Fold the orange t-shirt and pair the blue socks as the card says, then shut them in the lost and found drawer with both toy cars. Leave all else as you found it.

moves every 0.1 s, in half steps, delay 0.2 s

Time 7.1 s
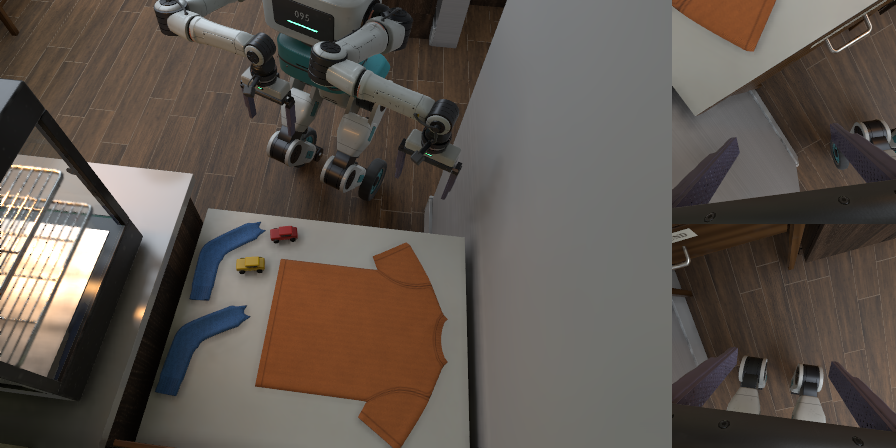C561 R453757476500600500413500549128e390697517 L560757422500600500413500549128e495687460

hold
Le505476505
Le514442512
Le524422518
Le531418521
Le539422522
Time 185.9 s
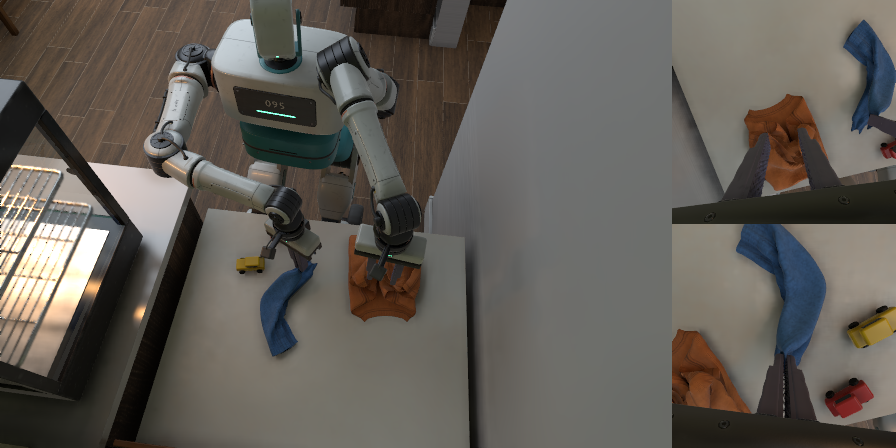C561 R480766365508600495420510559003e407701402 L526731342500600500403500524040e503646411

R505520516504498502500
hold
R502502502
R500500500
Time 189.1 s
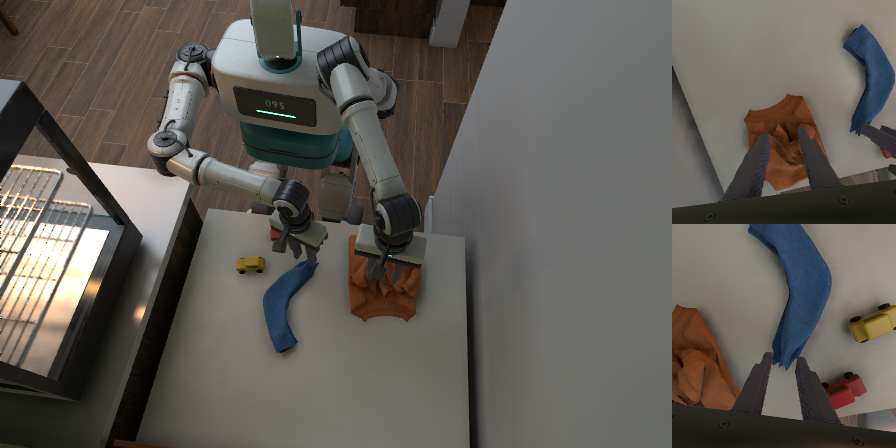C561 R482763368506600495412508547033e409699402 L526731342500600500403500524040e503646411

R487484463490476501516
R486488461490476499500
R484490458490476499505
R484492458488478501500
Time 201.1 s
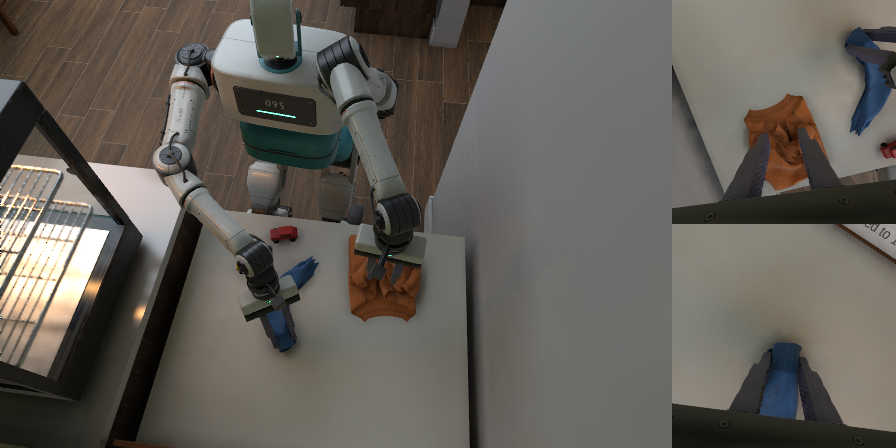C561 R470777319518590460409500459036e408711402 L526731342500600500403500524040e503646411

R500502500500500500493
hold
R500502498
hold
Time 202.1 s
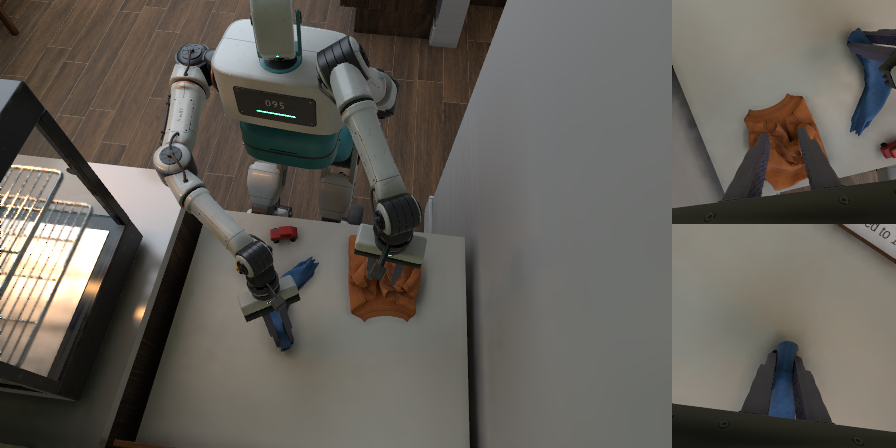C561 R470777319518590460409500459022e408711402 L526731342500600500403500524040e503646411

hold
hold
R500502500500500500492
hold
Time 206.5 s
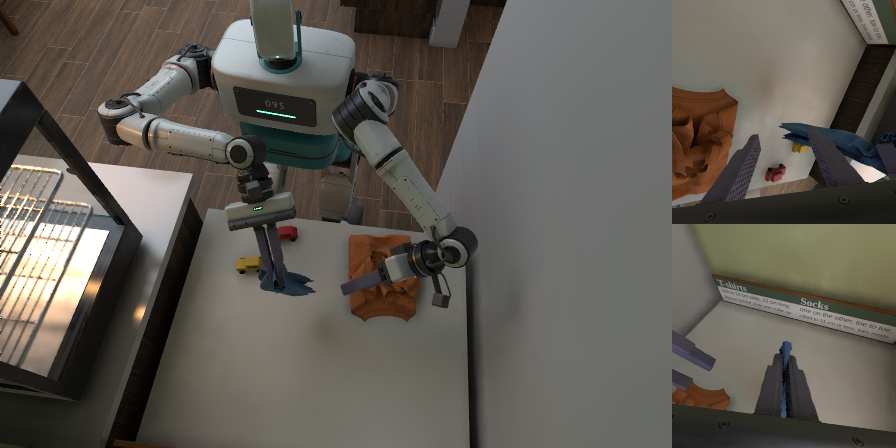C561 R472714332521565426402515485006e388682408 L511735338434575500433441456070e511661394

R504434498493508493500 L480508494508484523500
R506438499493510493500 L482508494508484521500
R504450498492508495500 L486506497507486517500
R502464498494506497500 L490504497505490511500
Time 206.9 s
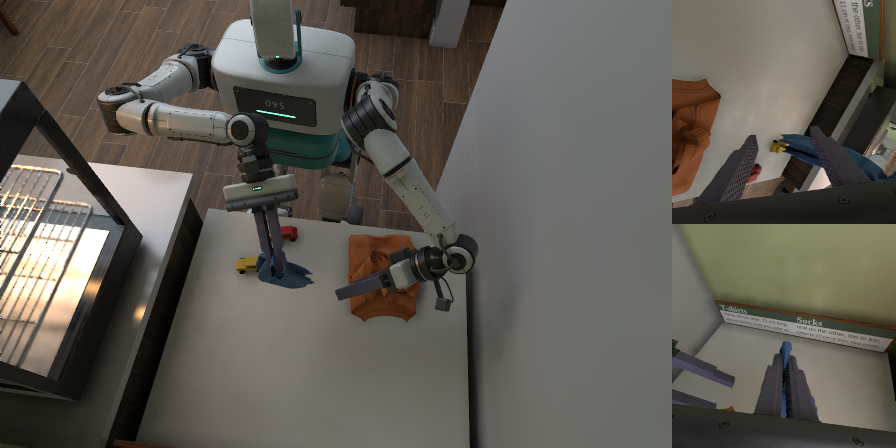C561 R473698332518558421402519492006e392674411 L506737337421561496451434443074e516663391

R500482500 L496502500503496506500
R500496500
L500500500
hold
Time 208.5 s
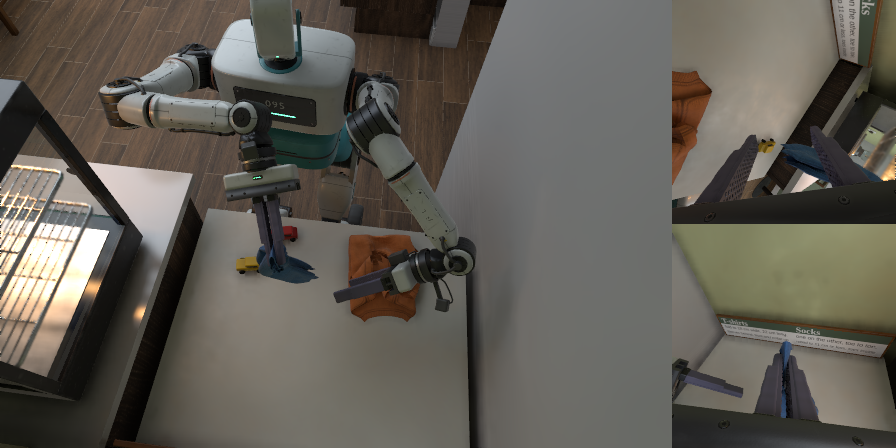C561 R473693332517556419402521493006e393673411 L505738336418557494458433439074e517663390

hold
hold
hold
hold
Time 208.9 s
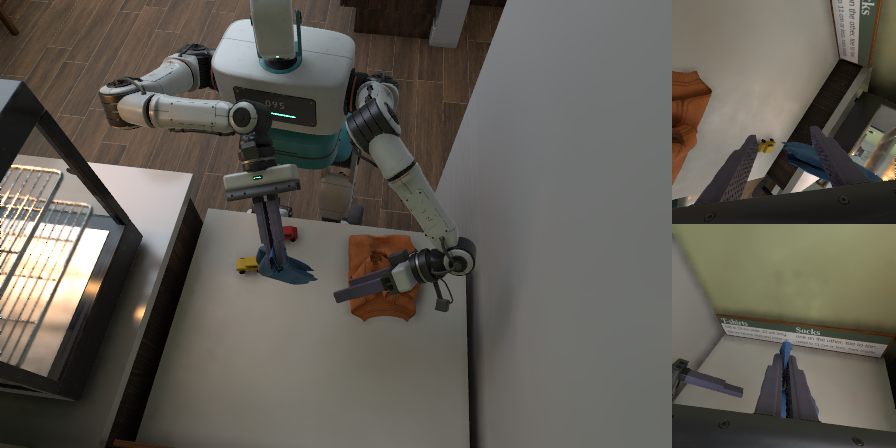C561 R473693332517556419402521493006e393673411 L505738336418557494458433439074e517663390

hold
hold
R500500498 L500498500492504499500
R502500496 L500496500486510499500
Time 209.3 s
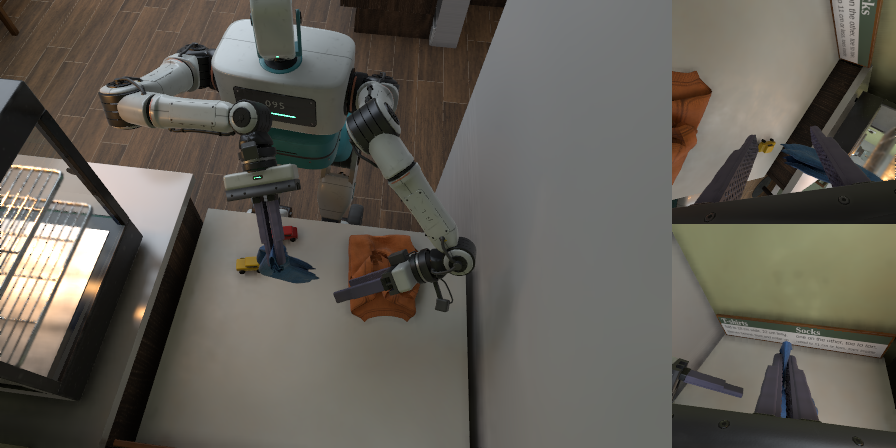C561 R473693332517556419402521493006e393673411 L505738336418557494458433439074e517663390

R502500496 L500494500480516498500
R503500494 L500494500474520498497
R503500494 L498492502472522499500
R505500494 L498492502472522499500
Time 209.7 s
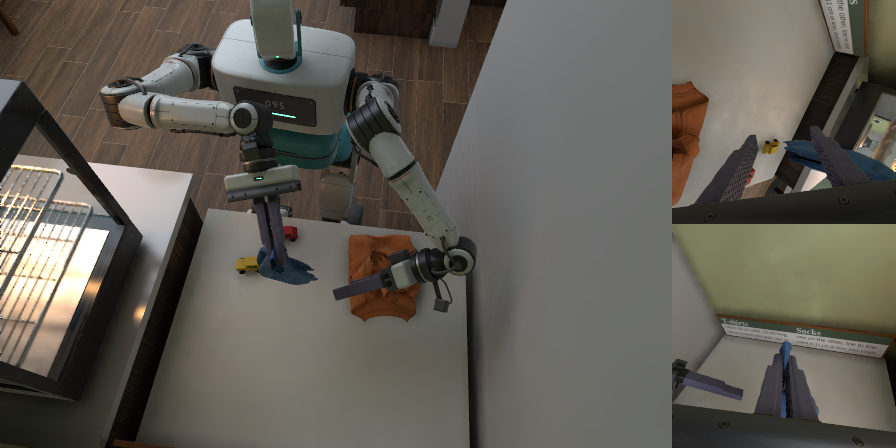C561 R474693331518556419402521493006e393673411 L505736336418557495451426455074e518663391

R505500494 L498492500472520499500
R503500494 L498492500472520497500
R503500494 L498494502472522497500
R505500494 L498494502472522499497
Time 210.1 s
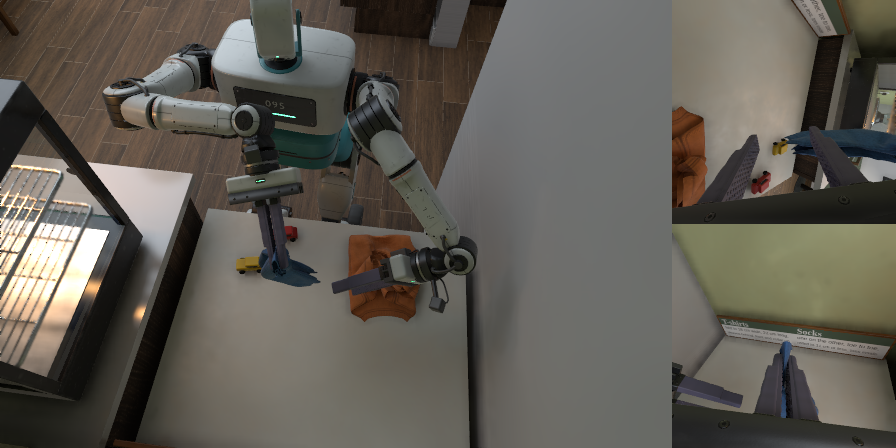C561 R475693330517556419402521493006e395673411 L505735337418557496445419480071e518662391

R505500494 L498494502472520499500
R504500496 L498494502472520499500
R502500496 L496494502472522497500
R503500494 L498494500472522497500
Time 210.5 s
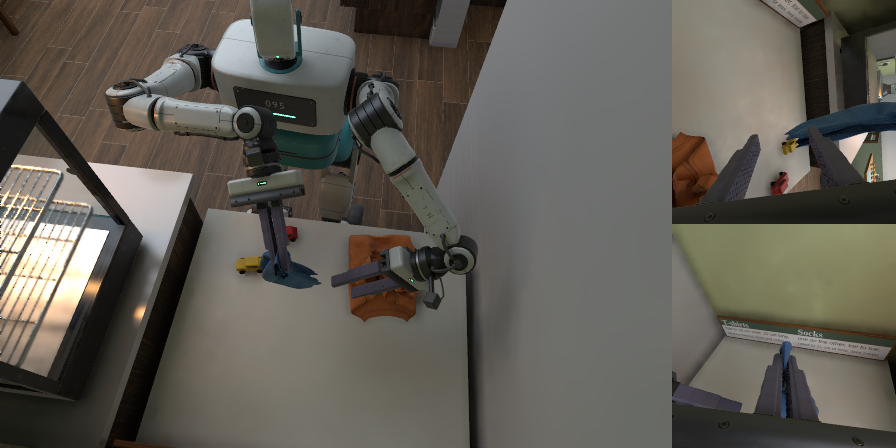C561 R475693329517556419402521493006e396673411 L504734337418557496443418504068e518661392

R503500494 L498494500472520499500
R505500494 L498494502472520499497
R505500494 L498494502472520499500e507490507
R505500494 L496494502472520499500
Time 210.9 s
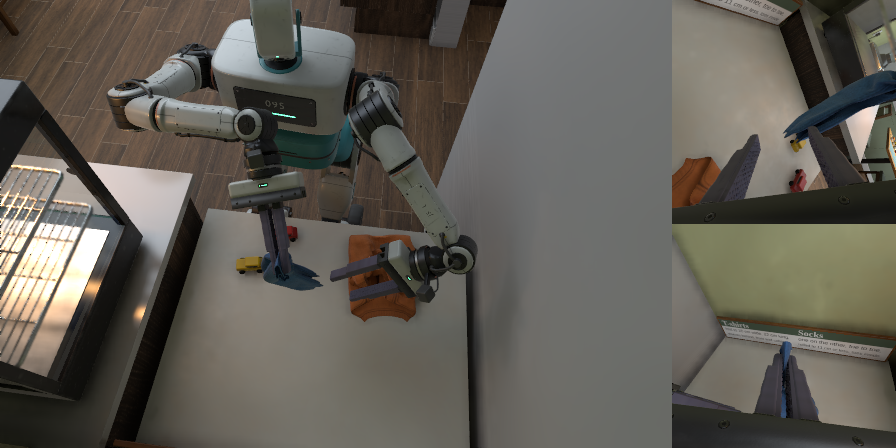C561 R476693328517556419402521493006e397673410 L504732337418557497445422530068e518661392

R505500494 L496496502472520499496
R505500494 L496496502472522499500
R503500494 L496494502472522499500
R503500494 L496494502472520499500
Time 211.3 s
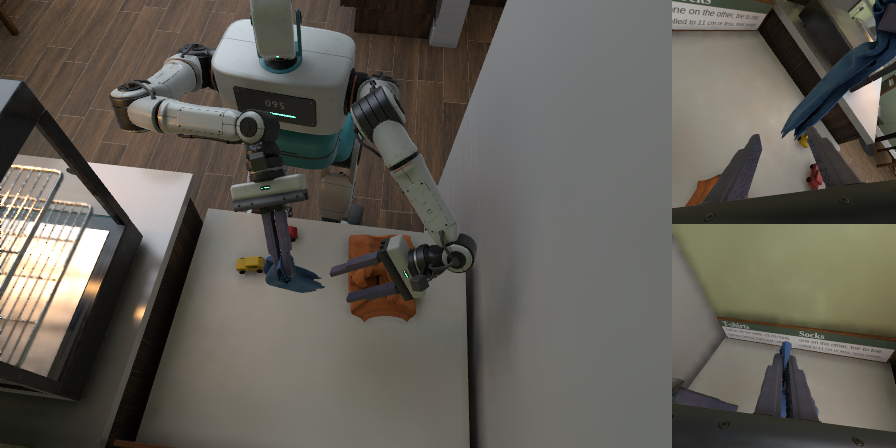C561 R477693327517556419402521493006e398673410 L503731338418557498451432555064e519659393

R503500494 L496496502472520499500
R505500494 L496496500472520499500
R505500494 L494496499472522499497
R504498496 L494496501472522499500
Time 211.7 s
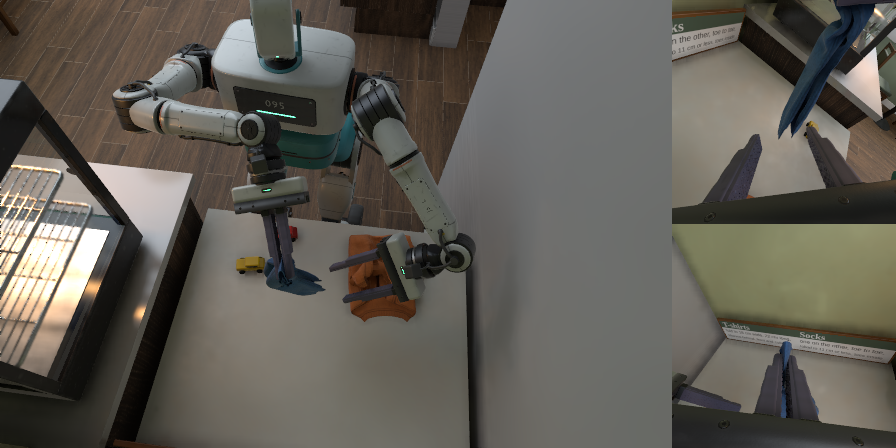C561 R478693325517556419402521493006e399673410 L502730338418557499462446575064e519658394

R502498496 L494496503472520501500e492500501
R505500494 L494496501472520501500e482506498
R505500494 L492496501472520499500
R503500494500500498500 L492496501474520500500
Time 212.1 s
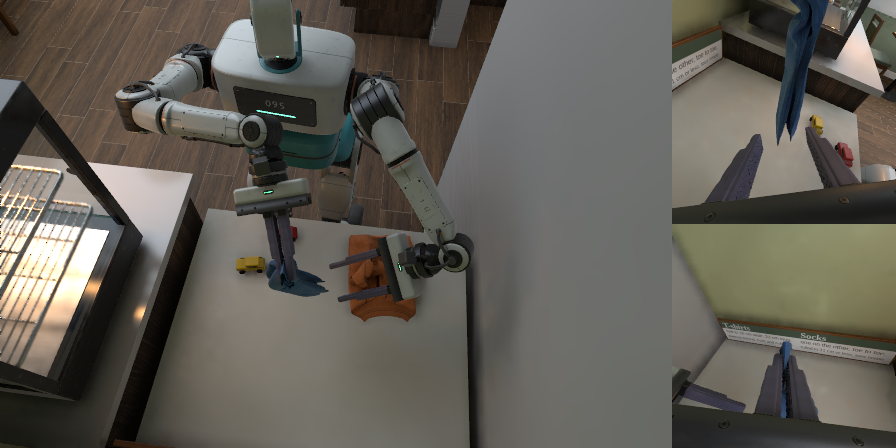C561 R479693324517556419402521493006e401674409 L501729338418557500475464590061e519658394

R502498496 L494496501480516500500
R502500496 L498498502486512499500
L500500500492506499500
L500500500
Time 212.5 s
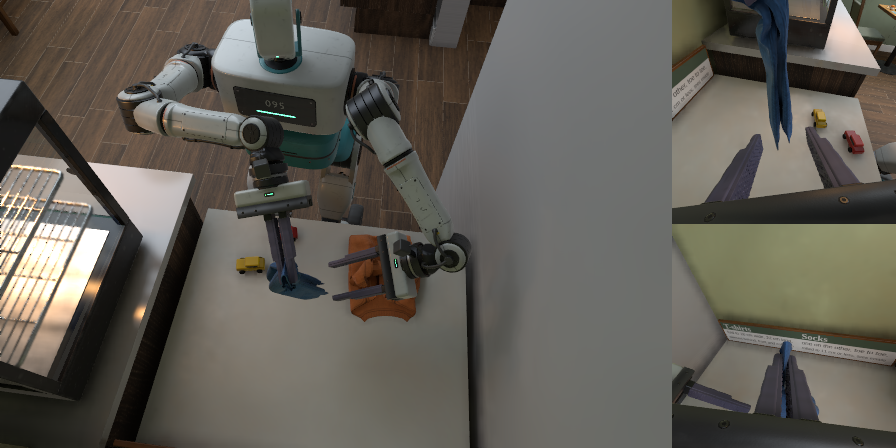C561 R479693323518556419403521493006e402674409 L499728338418557501489482598061e517658394

hold
hold
hold
hold
hold
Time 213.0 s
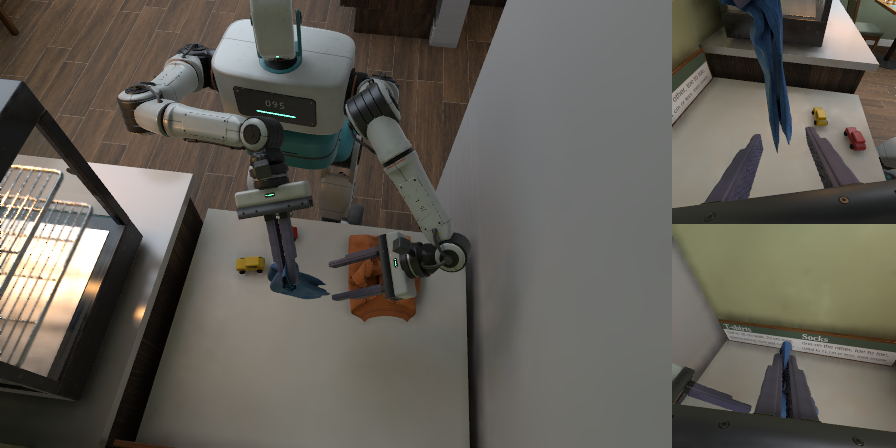C561 R480693323518556419403521493006e402674409 L499728338418557501489483598061e517658394

hold
hold
hold
hold
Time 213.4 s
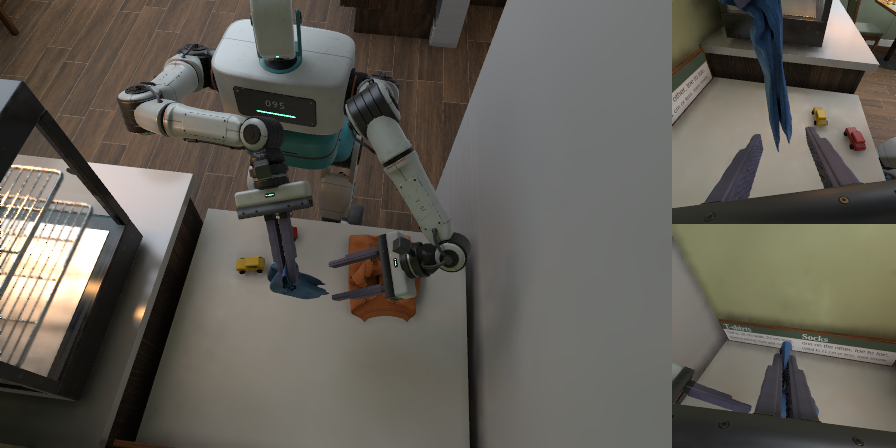C561 R480693323518556419403521493006e402674409 L499728338418557501489483598061e517658394

hold
hold
hold
hold
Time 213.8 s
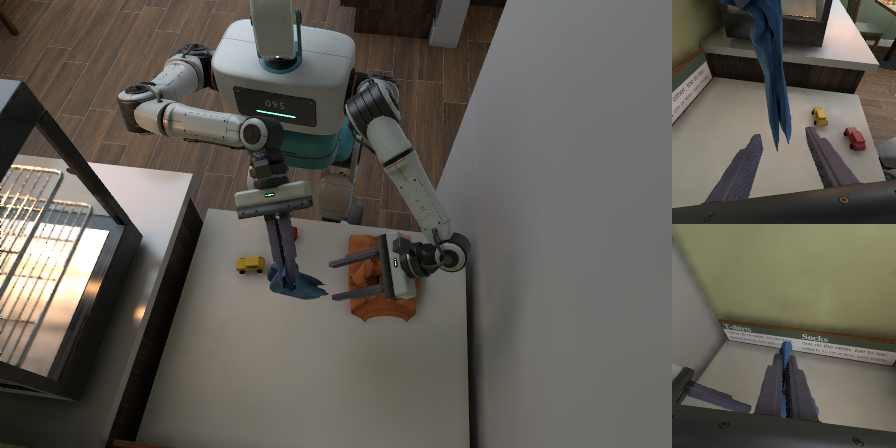C561 R480693323518556419403521493006e402674409 L499728338418557501489483598061e517658394

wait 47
L494506499500500500497
L488512499
L482518498
L476522498
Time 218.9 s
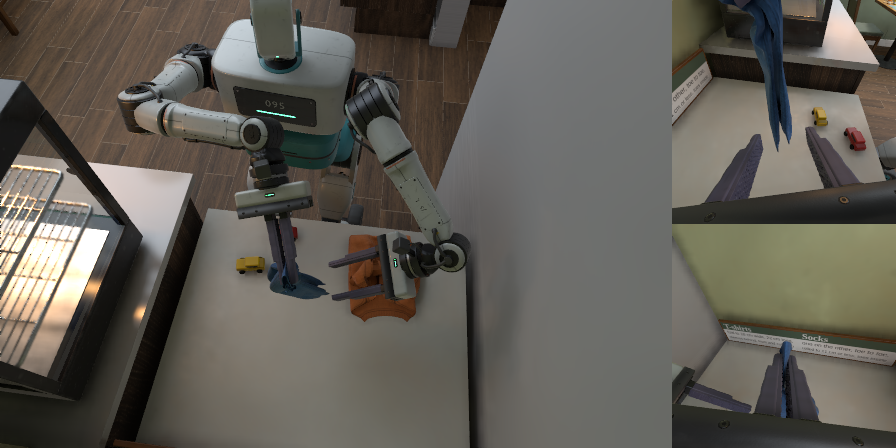C561 R480693323518556419403521493006e402674409 L498729338418557501489483598061e516658394

L474524498500500500491e474516494
L474522500500500500485e465520493
L474520500e468516495
L474520500500500500497e478510498
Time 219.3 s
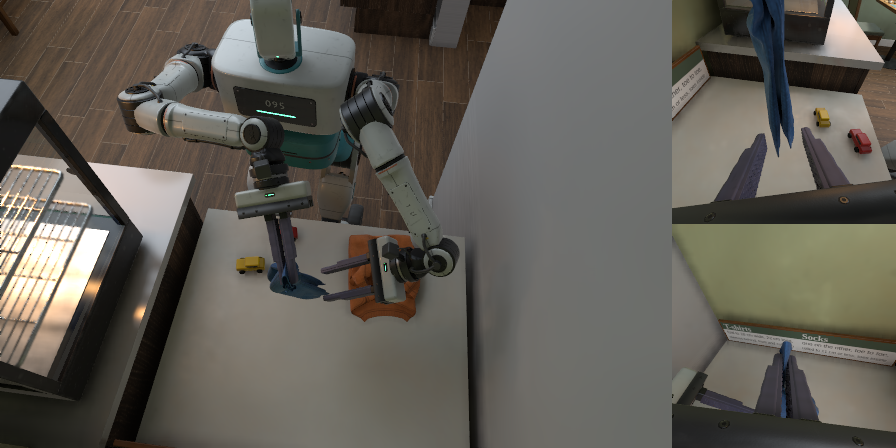C561 R480693323518556419403521493006e402674409 L494733338418557501489483598049e513660393

L478516500e486506501
L484510501
L492504501
R500498500500500500500
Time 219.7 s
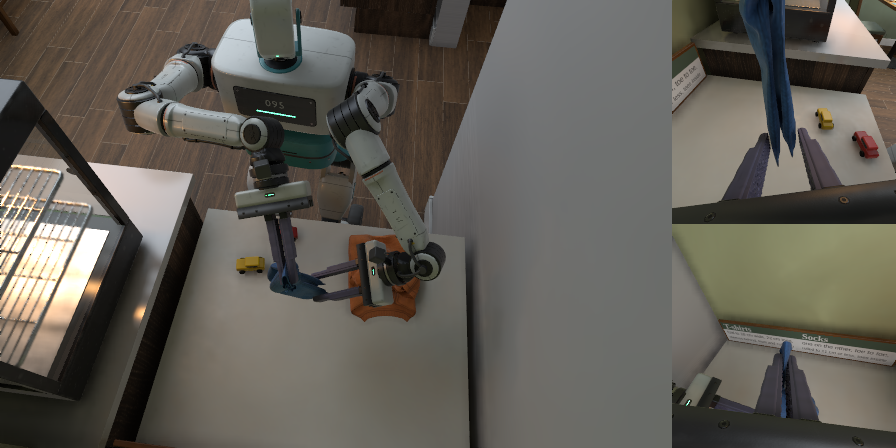C561 R480693323518556419403521493006e402674409 L489737338418557501489483598040e508663393

R500500500
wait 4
L500500500500500500485
hold
hold
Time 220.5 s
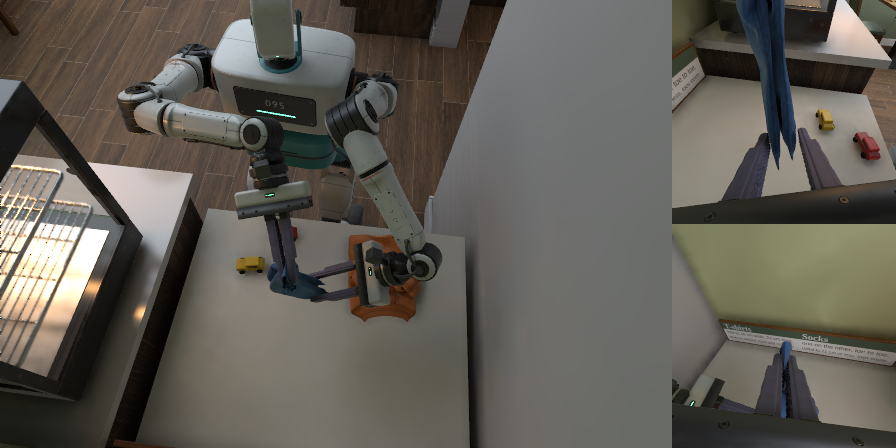C561 R479693323518556419403521493006e402674409 L488738338418557501489483598040e507663393

hold
L500500500500500500487
hold
L500500500500500500488
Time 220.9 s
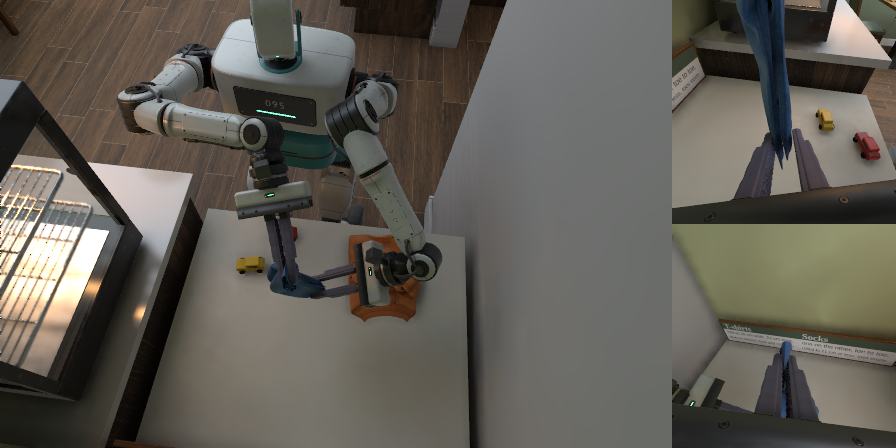C561 R479693323518556419403521493006e402674409 L488738338418557501489483598015e507663393

hold
hold
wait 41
L500500500494504499500
L500500500488510499500
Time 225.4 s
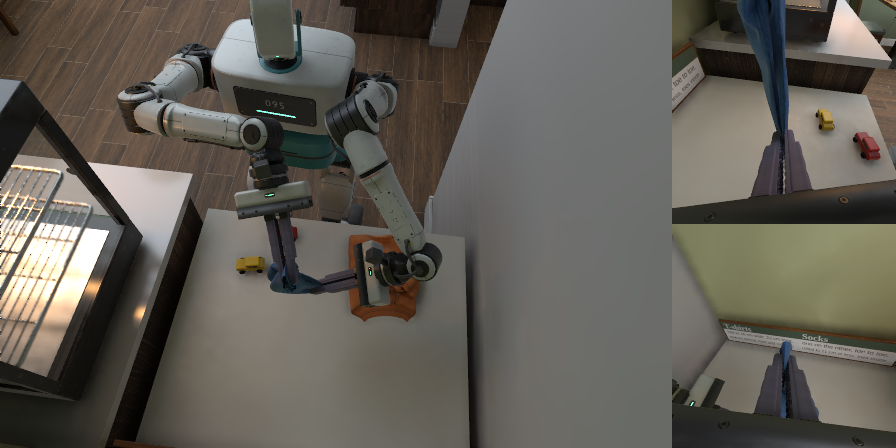C561 R479693323518556419403521493006e402674409 L488738338418557501489483598004e507663393

L500500500480514500500
L500502500474516500500
R500502498500500498500 L500500500472518499500
L500500500474520500500
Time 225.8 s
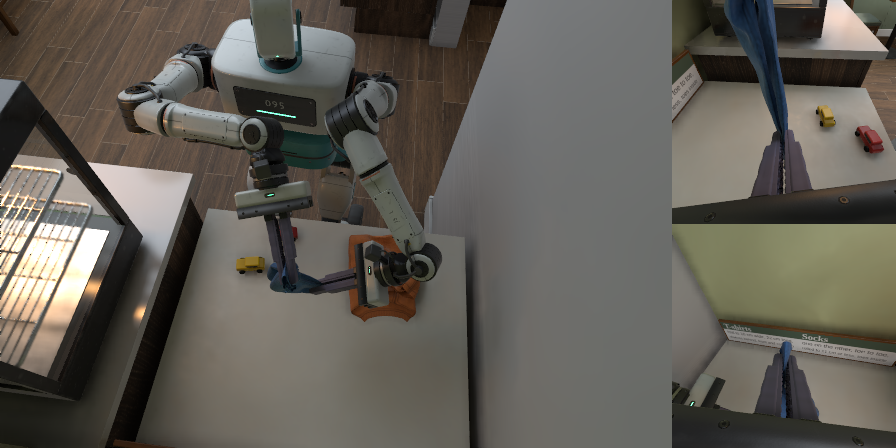C561 R479693323518556419403521493006e402674409 L488738338418557501496492600004e507663393

R498502500500502498500 L500500498474520502500
R500502500 L500500500472518501500
R500504500 L500500500472518499500
R500504500500500498500 L500500500474520500500
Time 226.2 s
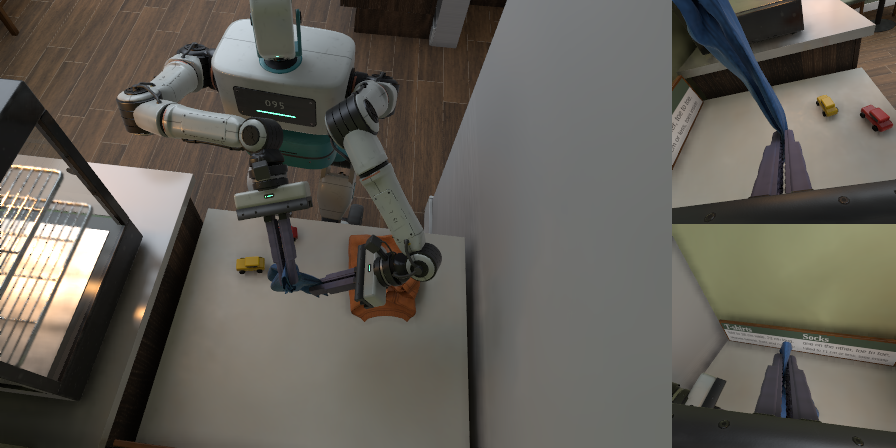C561 R479693323518556419403522493006e401674409 L488738338418557501512515598004e508663393

L500500500474520500500
R500502500 L500500500472518501500
R502504500500502498500 L500500500472518501500e494504499
L500500500474518500500e486510497
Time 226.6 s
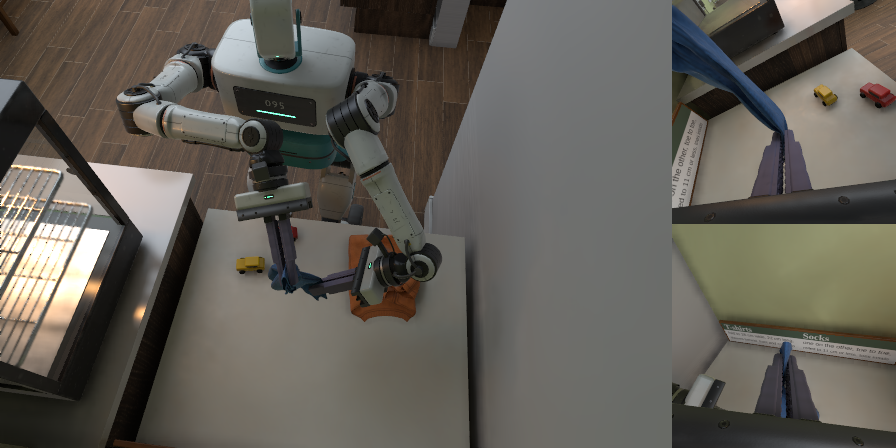C561 R480694323519556419403523493006e401675409 L488738338418558501526534590004e508663393

R502504500 L500500500474520500500
R502504502500500498500 L500500500472520501500
R502506502 L502500500472518501500
R502504500500502498500 L500500500474518500500
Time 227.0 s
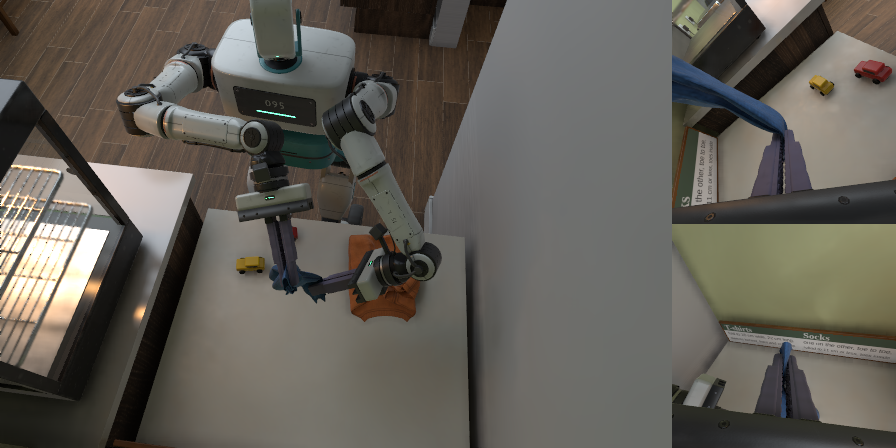C561 R480695323519556419403524494006e401675409 L488738338418558501536550579004e506664393

R502504500 L500500500474518500500
R502504500500500498500 L500500500472520499500
R502506500500500498500 L500500500472520501500
R502504500 L500500500474518502500
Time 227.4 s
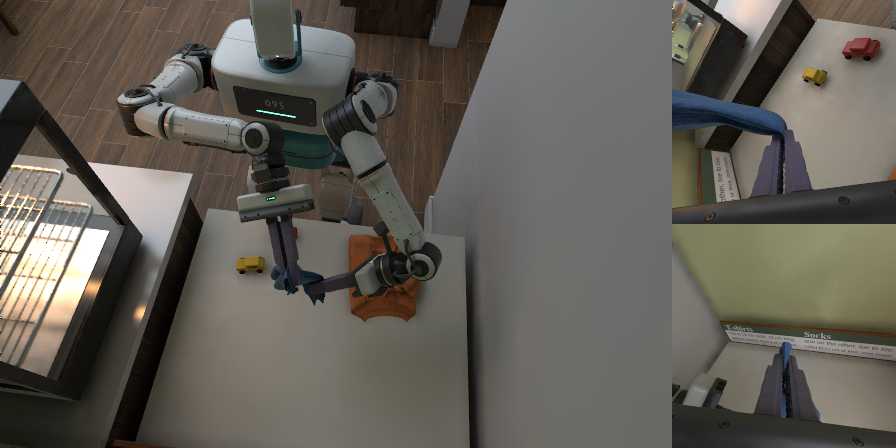C561 R480696323519555419403525494006e401676408 L488738338418558501547566558004e506664393

R504504502500500498500 L500500500474518502500
R504506502 L500500500472520499500
R502506500500502498500 L500500500472520499500
R502506500 L500500500474518500500
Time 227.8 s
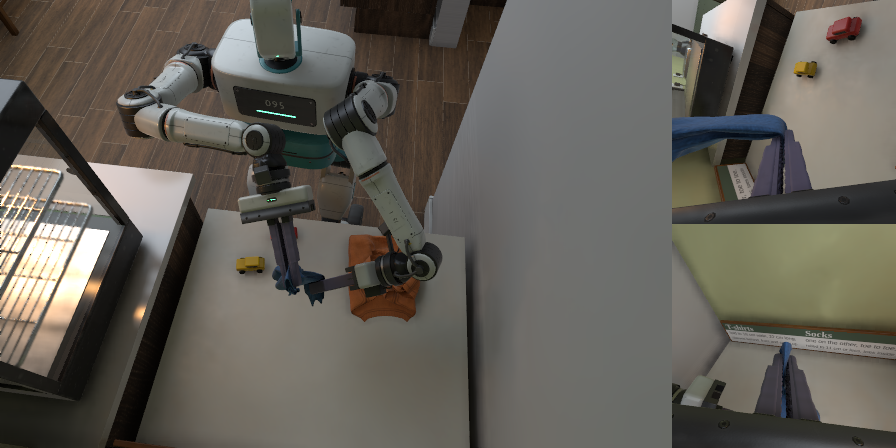C561 R481697323520555419404526494006e401676408 L488738338418557501553575539004e507664393

R502506502500502498500 L500500500474518502500
R504506502500500496500 L498500500474520502500
R502506500 L500500500474520500500
R502506500 L500500500472518499500
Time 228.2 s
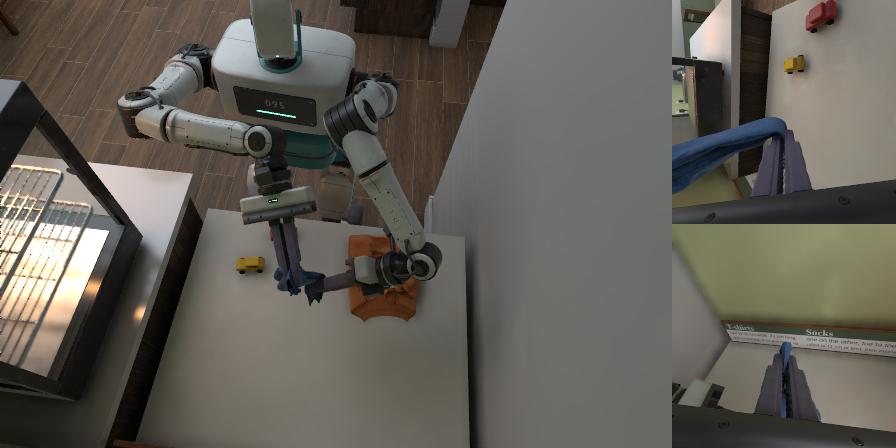C561 R481698324520555419404527495006e401677408 L488738338418557501557581515004e507663393

R504506502 L500500500472518501500
R504506502500502498500 L500500500474520502500
R504508502 L500500500474520500500
R504508502 L500500500472518499500
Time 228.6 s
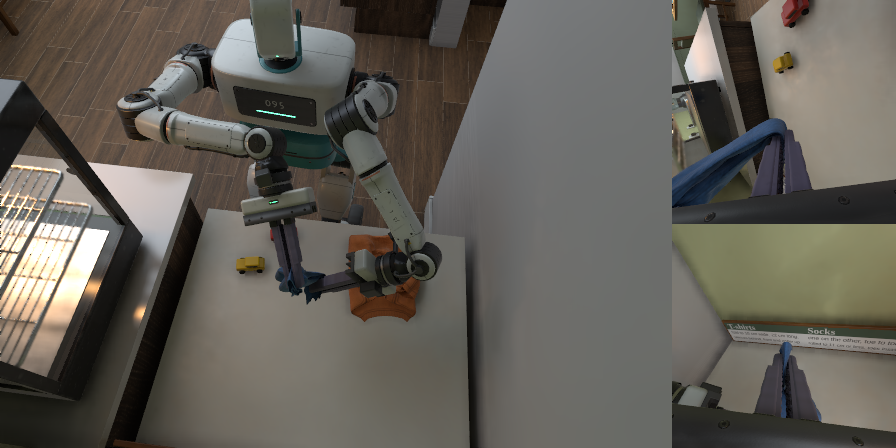C561 R482699324521555419404529495006e400677408 L488738338418557501557582490004e507663393

R504506502500500498500 L500500500472518499500
R504506502 L500500500474520500500
R502506502500502498500 L500500500474520500500
R502506502 L500500500472518501500
